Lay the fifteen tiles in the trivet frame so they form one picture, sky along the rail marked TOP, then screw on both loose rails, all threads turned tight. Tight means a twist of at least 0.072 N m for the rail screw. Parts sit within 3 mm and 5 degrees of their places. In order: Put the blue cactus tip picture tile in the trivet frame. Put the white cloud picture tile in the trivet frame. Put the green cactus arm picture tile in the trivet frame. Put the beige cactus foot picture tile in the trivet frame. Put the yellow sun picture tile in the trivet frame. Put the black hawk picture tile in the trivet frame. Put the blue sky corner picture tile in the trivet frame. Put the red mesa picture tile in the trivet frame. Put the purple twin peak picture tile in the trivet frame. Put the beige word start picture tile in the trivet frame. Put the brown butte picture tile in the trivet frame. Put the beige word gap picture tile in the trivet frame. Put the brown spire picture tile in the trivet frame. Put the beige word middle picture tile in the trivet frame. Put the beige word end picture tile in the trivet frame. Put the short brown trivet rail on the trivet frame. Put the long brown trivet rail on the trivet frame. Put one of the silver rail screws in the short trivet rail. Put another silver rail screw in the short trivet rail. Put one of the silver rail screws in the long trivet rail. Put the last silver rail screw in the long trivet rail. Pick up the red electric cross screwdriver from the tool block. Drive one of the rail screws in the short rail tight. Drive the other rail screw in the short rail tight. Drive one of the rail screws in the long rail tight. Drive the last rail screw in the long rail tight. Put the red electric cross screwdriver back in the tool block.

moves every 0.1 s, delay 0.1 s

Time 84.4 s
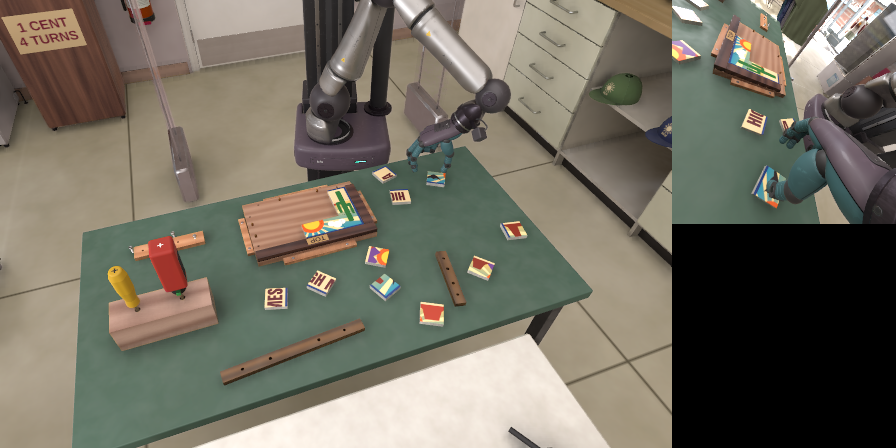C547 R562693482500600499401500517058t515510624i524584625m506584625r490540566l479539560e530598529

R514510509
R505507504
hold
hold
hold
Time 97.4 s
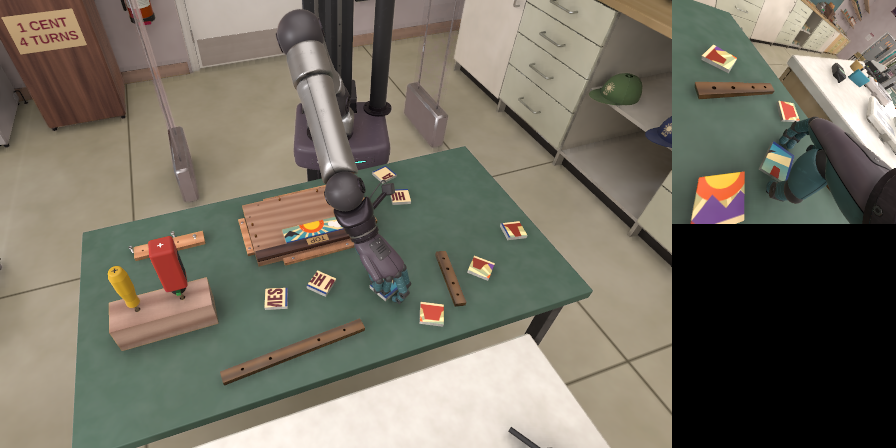C547 R526704395500600500569500428059t515510625i523583625m506583625r490540566l479539560e481608486

hold
Rt501501500
Rt501505500i501494500m500494500
Rt501502500i500499500m500499500
Rt500508500i500496500m500496500r500500499l500500499
Rt501514499i499494500m500494499r500500497l500500497
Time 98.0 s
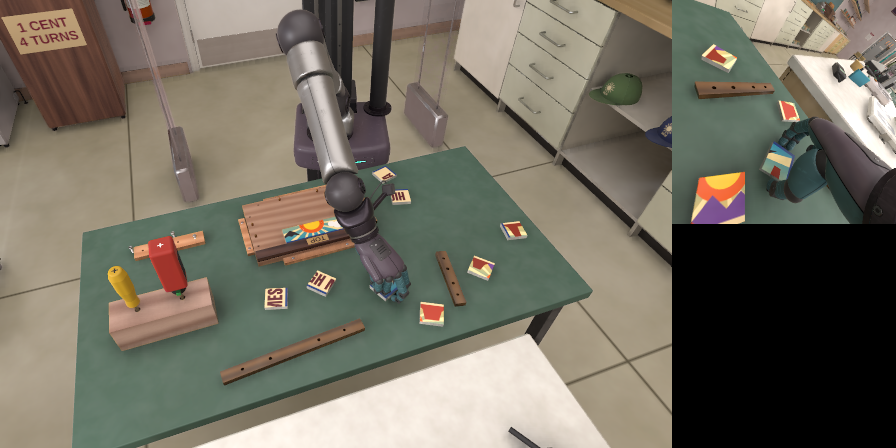C547 R526704395500600500569500427054t515512625i524580625m506581625r490540566l479539560e481608486

R499499501t501515498i500493499m500493499l501500497
R499490501t501514498i500492499m500492499r500500497
R497479502t500513498i500491499m500492499r500500497l501501497
R486467508500502500500
R473462516500505500500r500500497
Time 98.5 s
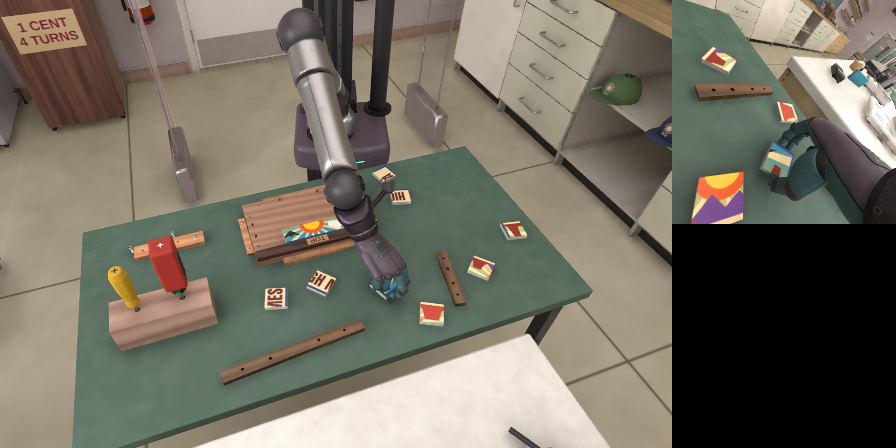C547 R526701396500600500569500427043t515518624i524577625m506577625r490540562l479540556e481607487

R455470525500509500500r500500497l500500498
R441482532500511500500
R432492537500513500500t502514497r500501497l500500498
R428497539500514500500
R427499540500514500500
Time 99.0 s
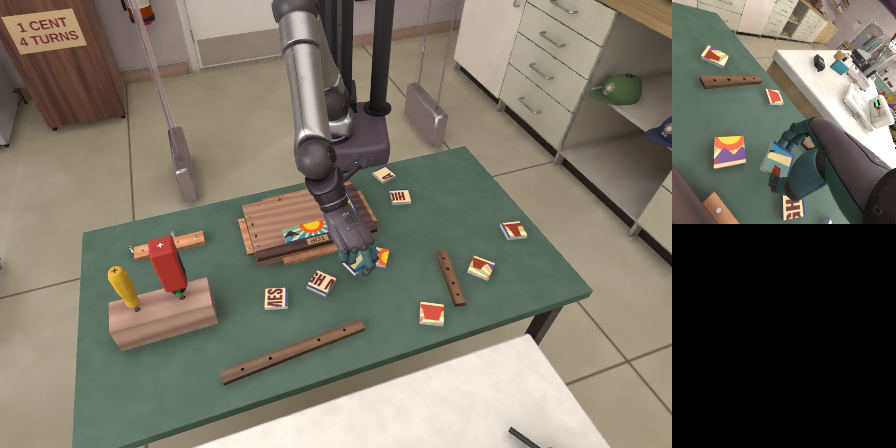C547 R504693407500600500558500418043t515518624i524576625m506576625r491541557l479540552e477598504

R427500541500514500500t501514498r499501499l500501499
R426500541500514500500
R427500540500513500500
R429500539501513500500r500502499l500501499
R433501537501512500500
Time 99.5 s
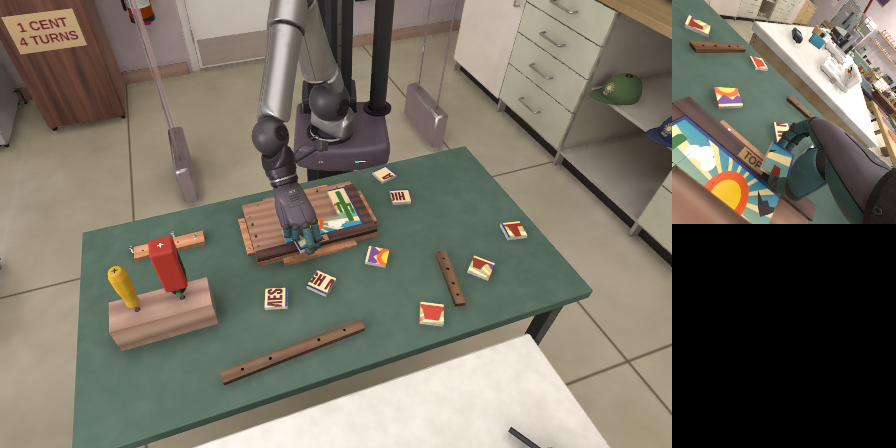C547 R477693422500600500542499409043t515518624i524576625m506576625r490542556l478541551e476594519

R443503532501511500500
R456506526500509500500
R472507517
R485507509
hold
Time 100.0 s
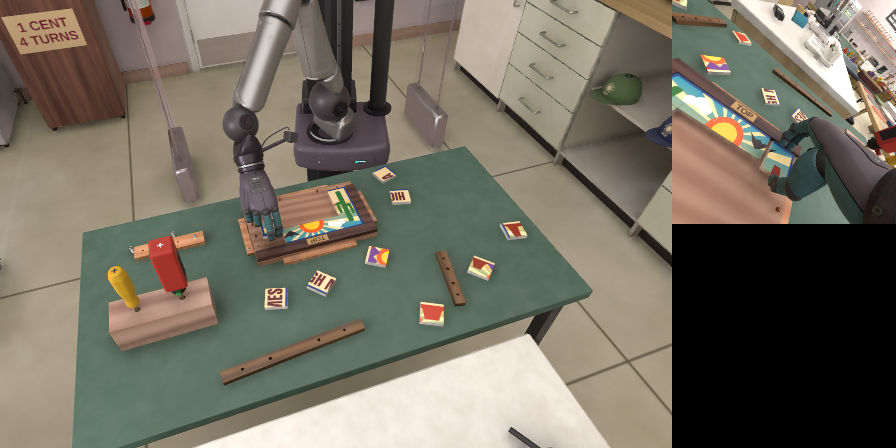C547 R461695431501600500532500405043t515518624i524576625m506576625r490543556l478542551e475593523

hold
hold
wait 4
R500503501
R500507502
R501511502
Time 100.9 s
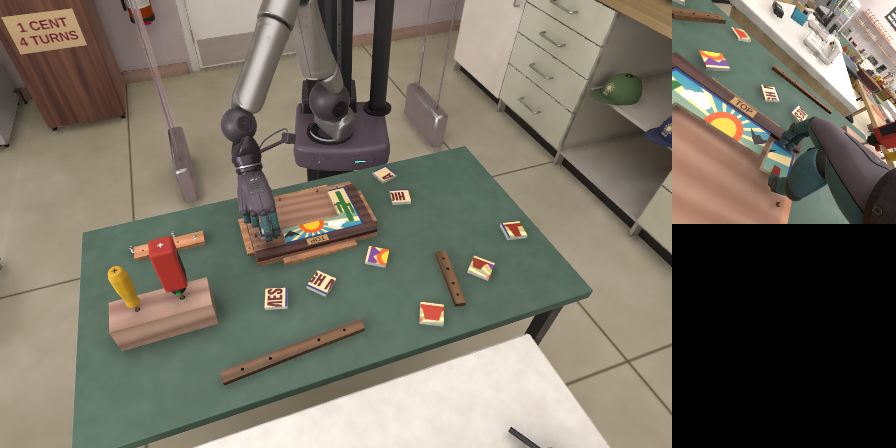C547 R460696431500600500532500405043t515518624i524576625m506576625r490543556l478542551e474594523

R501513502
R503511502
R504508502
R503504502
hold
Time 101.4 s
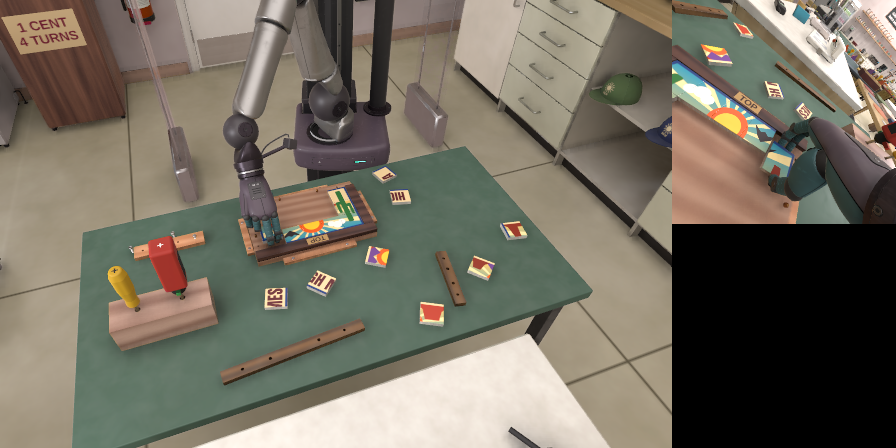C547 R461700432500600500532500405043t515518624i524576625m506576625r490543556l478542551e473594522

hold
hold
Rt501507499i499496499m500496499
R500500502t501500500i500499500m500499500
R500499503498500499500t500498500i500502500m500502500
R500498503495500498500t500496500i500504500m500505500
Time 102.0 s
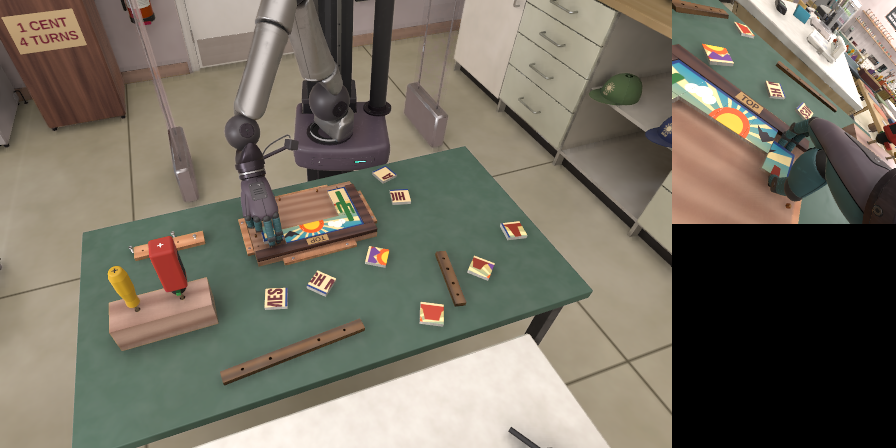C547 R461700432500600500532500405044t516517624i524577625m506576625r490543556l478542551e473594522

R500496502490500497500t500493500i500507500m500508500r500499502l500499501
R500495501487500496500t499493500i500506500m500506500r500497503l501497503
R500495498486500496500t499494500i500503500m500503500r500499505l500499504
R502496494489500496500t500499500r500499503l500499503
R503497489r500501505l500500506
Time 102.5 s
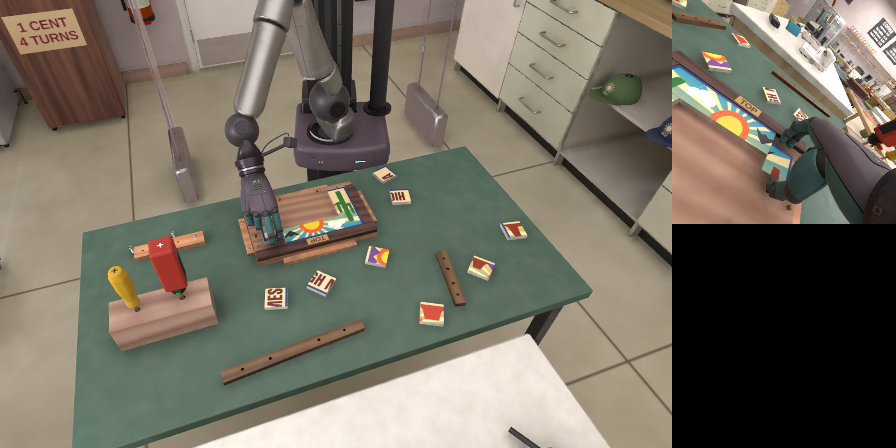C547 R462699431504599487532486406060t515509624i524584625m506584625r490541560l478540554e469595526

R506499486496500499500r500499505
R506499486t500501500r500499505
R506499487
R504500490t500502500
R502500493
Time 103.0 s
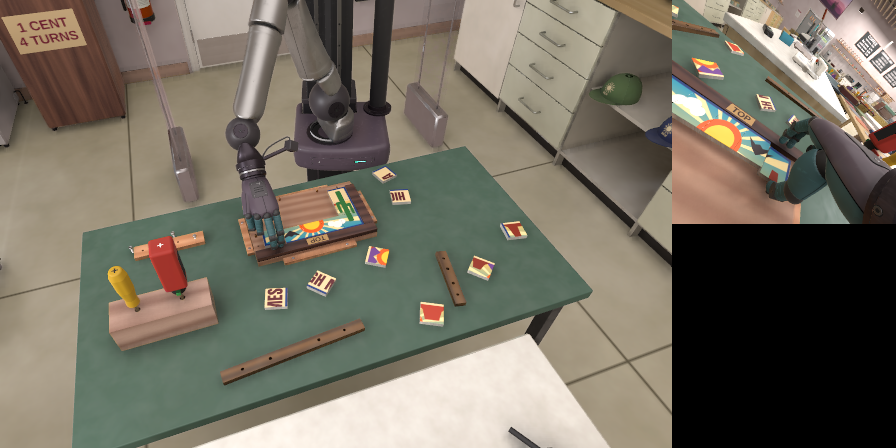C547 R463698427506598482531482407059t515509624i524584625m506584625r490540566l478540559e467596525

hold
hold
R499500504
R498499508t499503500
R498495509
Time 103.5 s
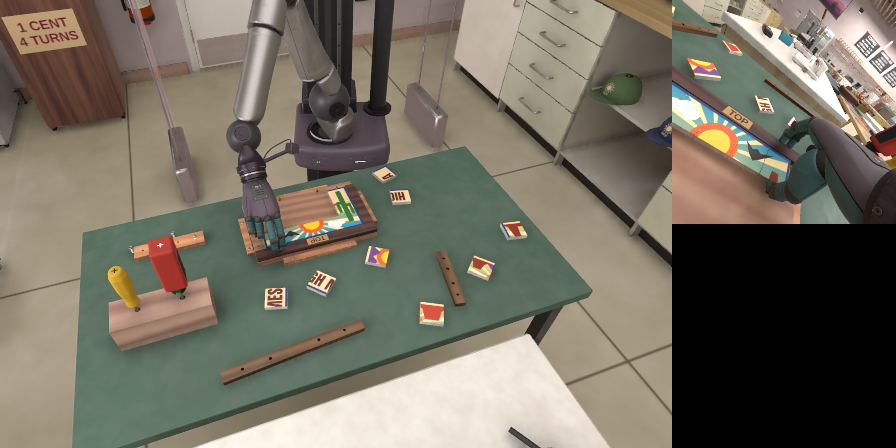C547 R464699425506598482531481407059t515510624i524584625m506584625r490540566l478540559e466596524

R499490507
R508484499503497501500t500499500
R519481491506493502500
R538484479507486503500
R553490470506481503500
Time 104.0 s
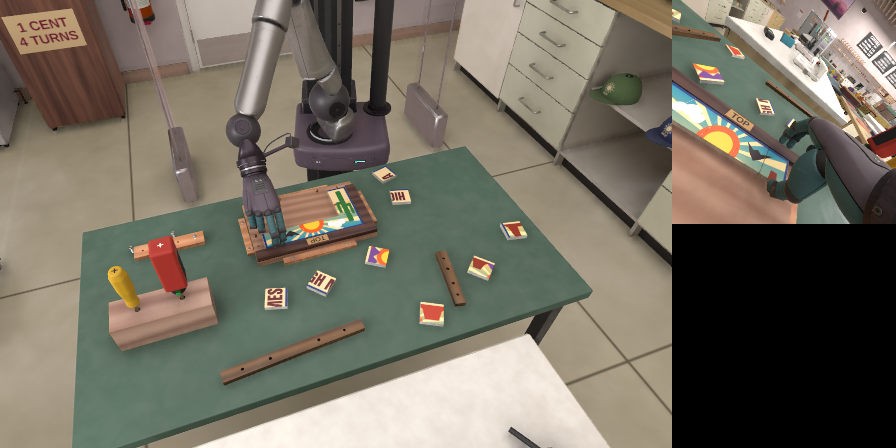C547 R466694426505599486535485408058t515511624i524583625m506584625r490540566l478540559e471594524

R564496464505477502500
R569498461503475502500
R572499460503474502500
R573499459502473502500
R574500459502473502500
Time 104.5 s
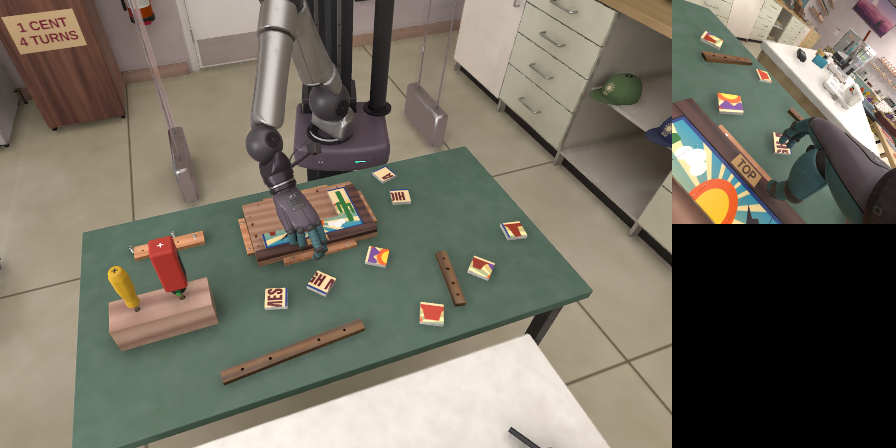C547 R490693412505600493562491422058t515511624i524583625m506584625r490540566l478540559e470599508

R573500459502473502500
R574500460502474502500
R573499460501474502500
R573499460501474502500
R573499460501474502500
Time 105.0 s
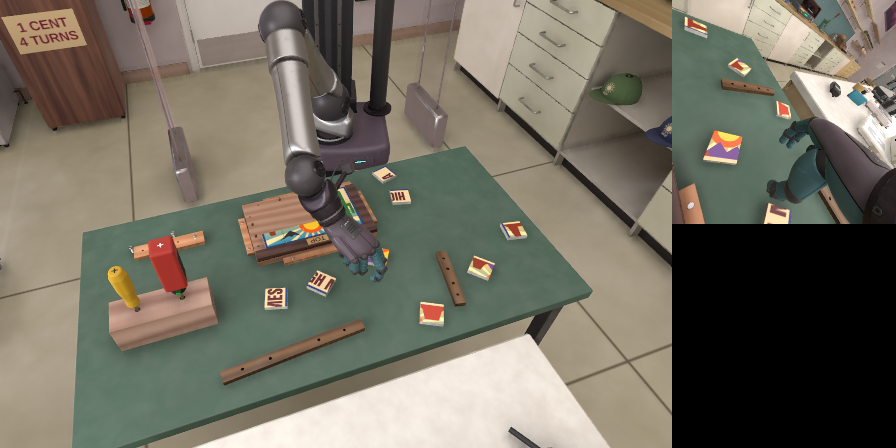C547 R518693396504600498585496448058t515511624i524583625m506584625r490540566l478540559e474610486

R572500461501474503500
R569502463500475503500
R558506469500479502500
R544510476500484502500
R527511486500490501500
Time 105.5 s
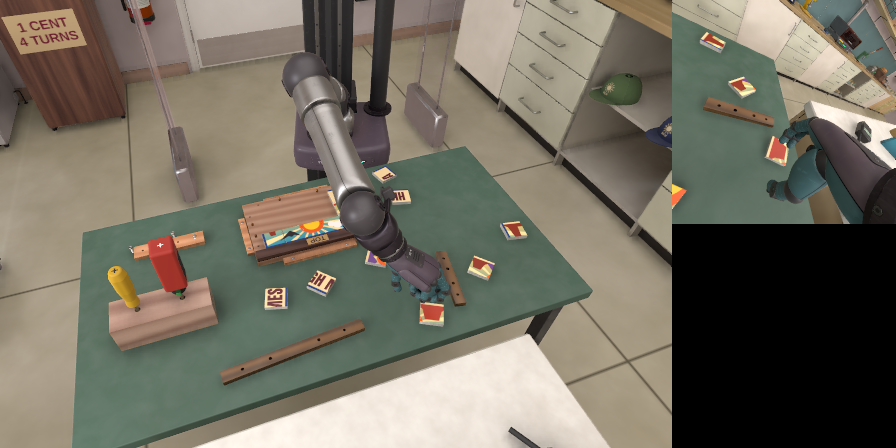C547 R544694381501600500598499478058t515511624i524583625m506584625r490540566l478540559e488628465

R514509493
hold
hold
hold
hold
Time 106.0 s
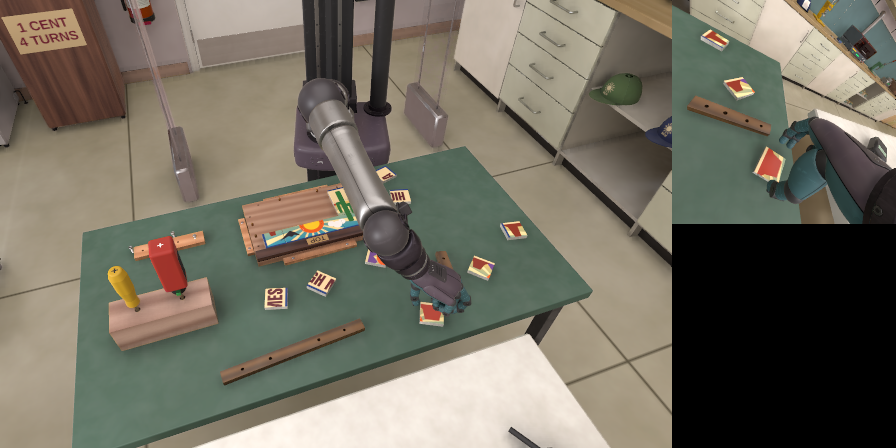C547 R549697378500600500599500484058t515511624i524583625m506584625r490540566l478540559e492633461

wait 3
R499508501
R499517501
R499523501
R499523501
R499516501
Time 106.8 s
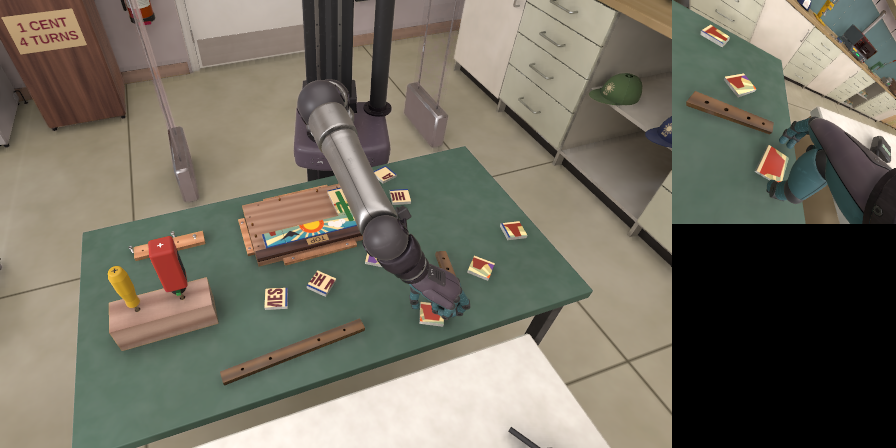C547 R549701378500600500599500484058t515511624i524583625m506584625r490540566l478540559e491634461

hold
hold
hold
Rt500505500i500494500m500494500
Ri500490500m500490500
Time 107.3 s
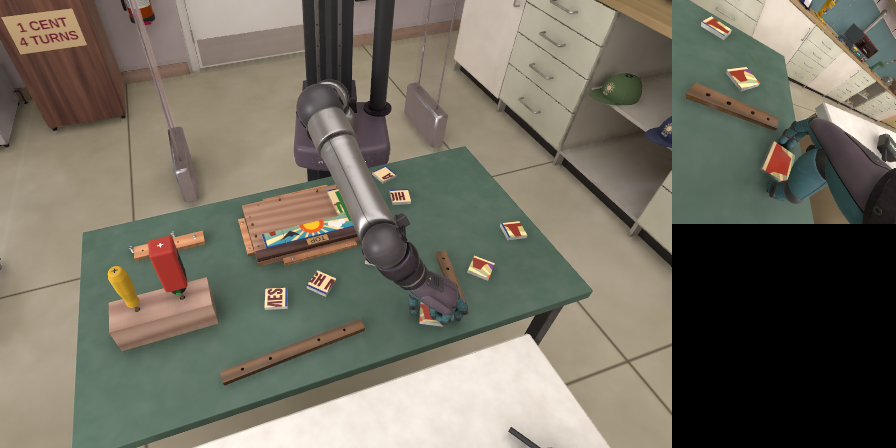C547 R549704378500600500599500484057t515511624i524582625m506583625r490540566l478540559e491635460

Ri500495500m500490500
Rt500504500i500495500m500495500
Rt500499500m500500501
Rt501505500m500498500
Rt501510499i499496499m500496499r500500497l501500498
Rt501516498i499494499m500494498
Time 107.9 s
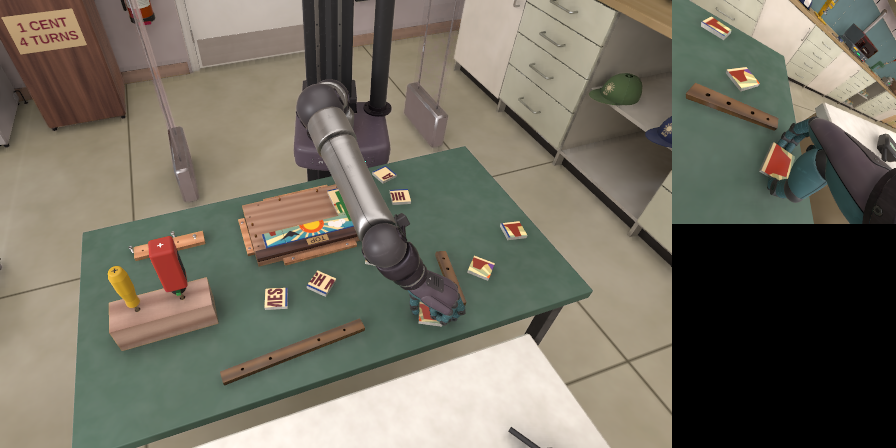C547 R549704378500600500599500484045t515515624i524575625m506575625r490540565l478540559e491635460

R499499501t501514498r500500497l501500497
R499489501t501515498i500492499m500492498r500500497
R497477503500499500500r500500497l501500498
R488466514499497500500r500500497l500500498
R476462528500494500500
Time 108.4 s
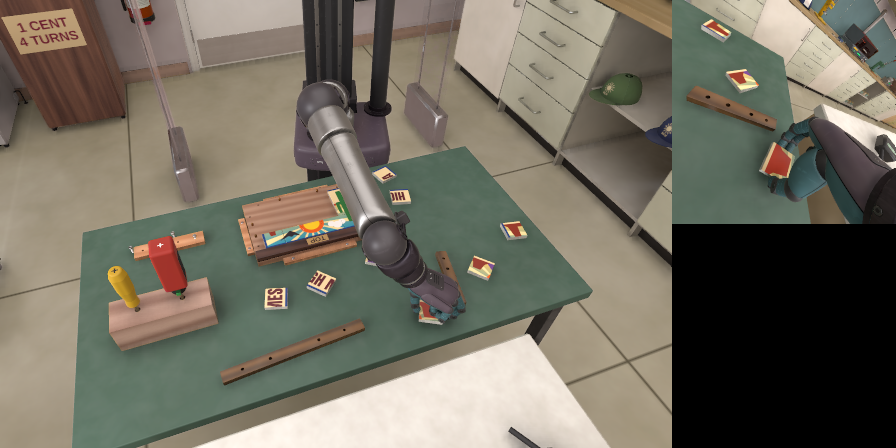C547 R548700379500600500599500485043t515516624i524574625m507574625r490540561l479540555e491633461

R462471543500492500500r500500497l500500498
R452482555500489500500
R446492562500488500500i499493499r500501498l500501498
R444497565500487500500
R443499566501487500500
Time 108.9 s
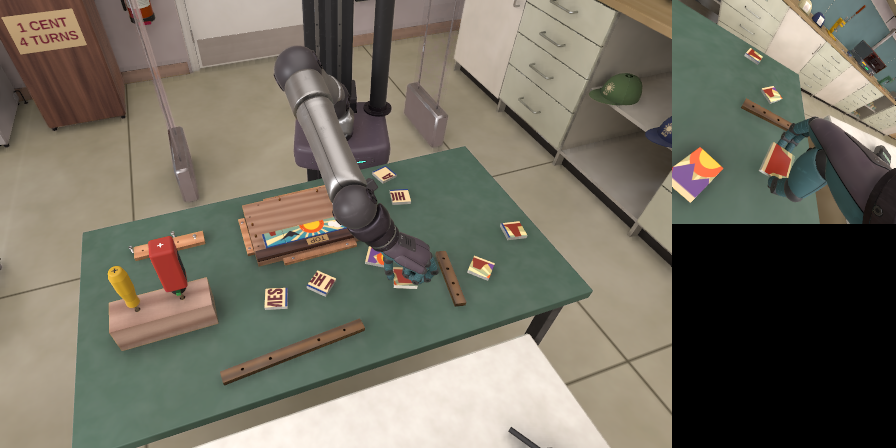C547 R534693395500600499600500496043t515516624i524574625m507574625r491540558l479540553e480620472

R443500567501487499500r499501499l500501499e470470547
R443500567501487500500
R443500567501487500500
R443499567501487500500r500501499l500501499
R443499567501487500500
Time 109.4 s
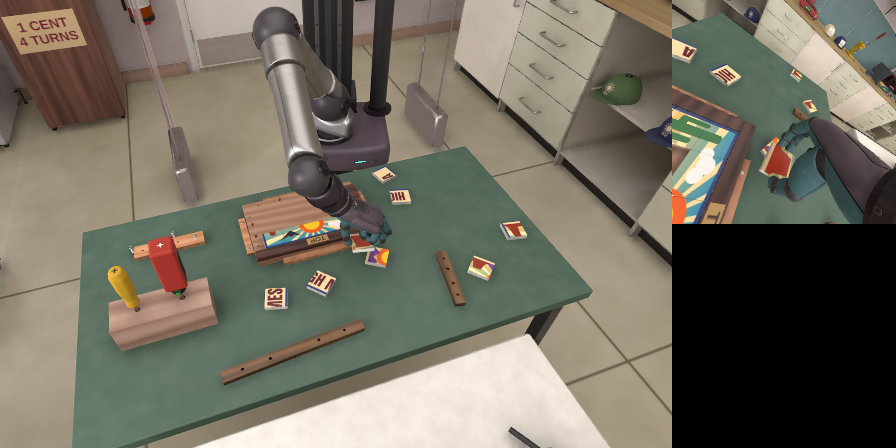C547 R510693423500600500599500515043t515516624i524574625m507574625r490541557l478542552e467606494

R444500566501487500500
R446501563500488500500
R454503554500490500500
R463506543501492500500
R476507528
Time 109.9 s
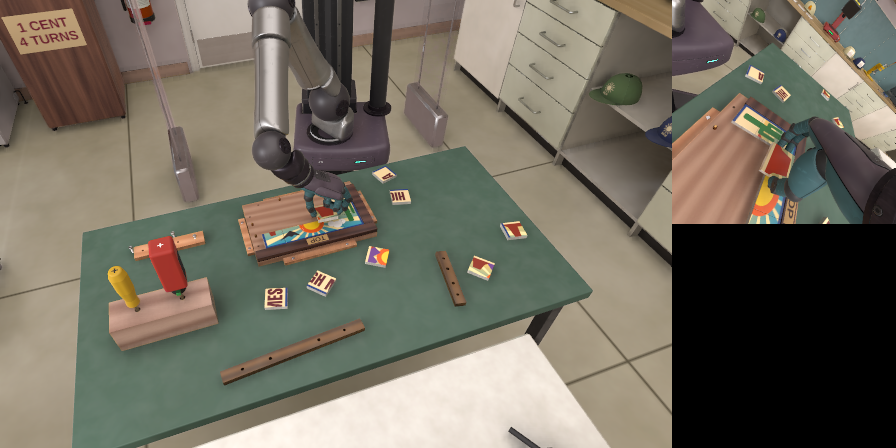C547 R491693445500600499596500529043t515516624i524574625m507574625r490542556l478542551e465600511

R487508515501497500500
hold
hold
hold
hold
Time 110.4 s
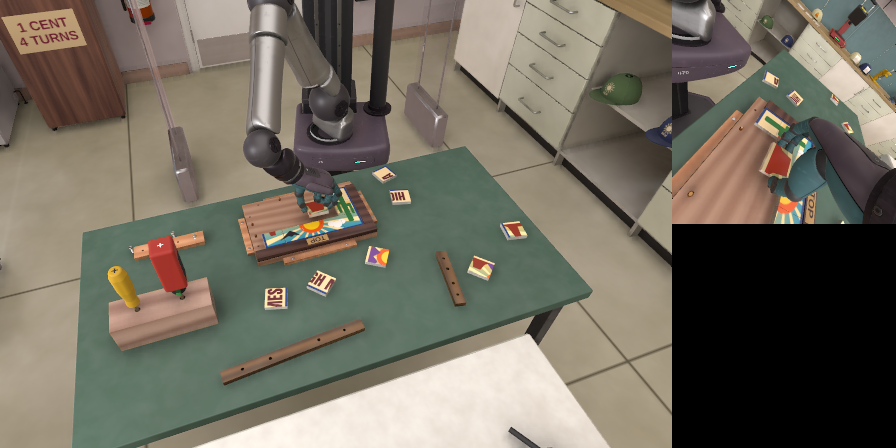C547 R488695449500600500595500532043t515516624i524574625m507574625r490542556l478542551e464600512

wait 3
R501503501
R502507502
R502511502
R501513500
R501511498
R501508497
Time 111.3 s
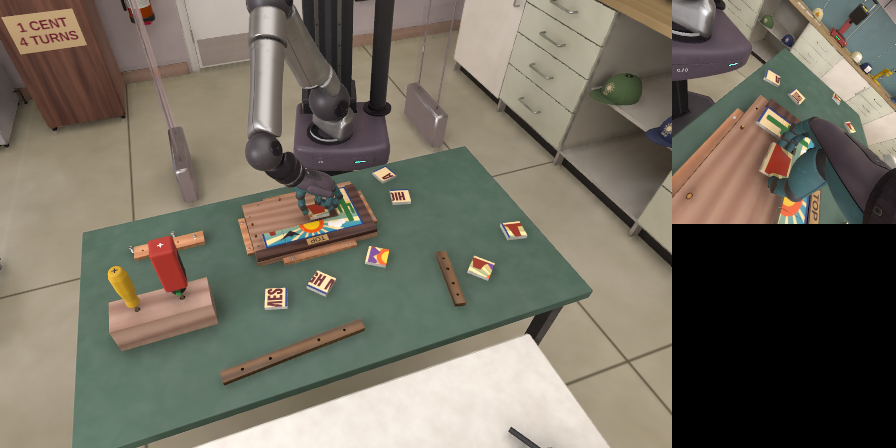C547 R488698449500600500595500532043t515516624i524574625m507574625r490542556l478542551e463600511

hold
hold
R500500500
hold
Rt500515498m499493499r500501500
hold
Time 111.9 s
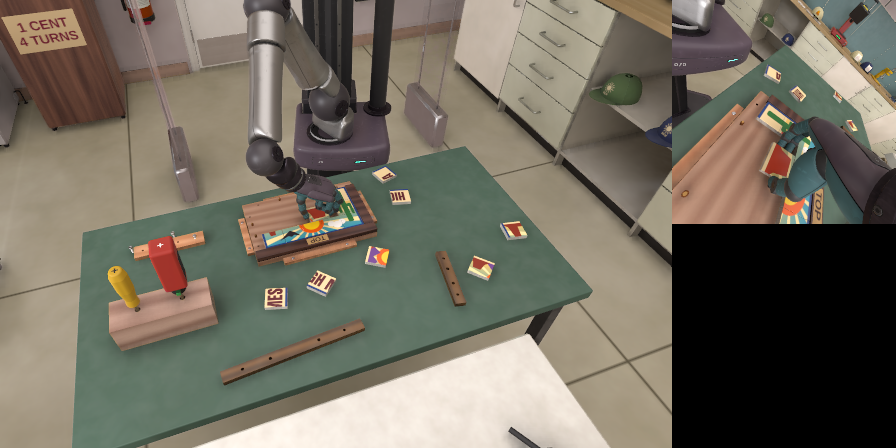C547 R489700448500600500595500532043t515516624i524574625m507574625r490542556l478542551e462601509

Rt500512498i500495499m499495499
Rt500504500i500498500m500498500
R499499500t501499500i500501500m501501500r500499500
R499499500501500497500t501497500i500503500m501503500
R498498500502500494500t500495500i500505500m500505500
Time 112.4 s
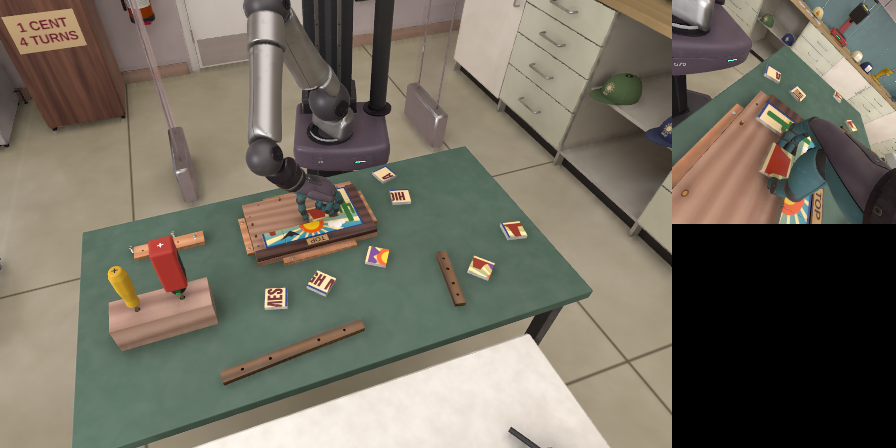C547 R489700448500600500595500532047t515514625i524576625m507576625r490542556l478542551e462601509

R499496501503500490500t500494500i500509500m500508500r500499502l501498502
R499495501504500487500i500507500r500499506l501497504
R502495502504500487500t500496500i500504500m500504500r500499505l500498504
R506496503504500489500t500501500l500499503
R511497504r500500502
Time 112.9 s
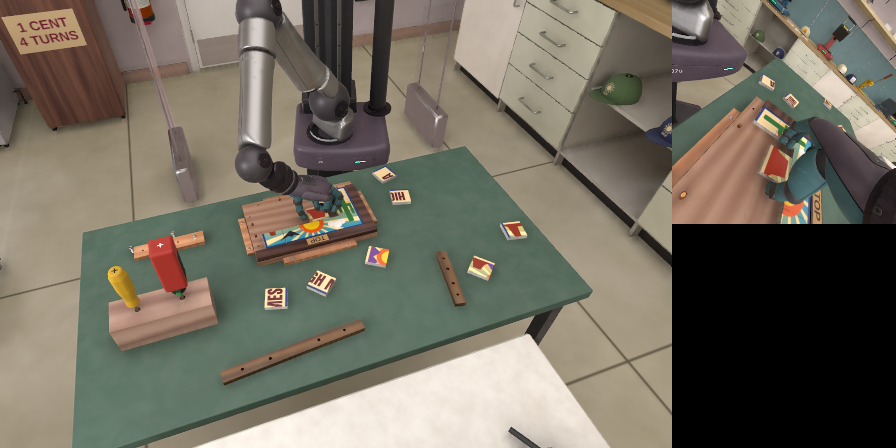C547 R489699448513599504594486531061t515508625i524584625m507583625r490541561l478540555e457604507

R514498505t500503500r500500502l500500502
R514499505
R513500505500500499500r500500502
R509500504r500500502l501500502
R507500503r500500502
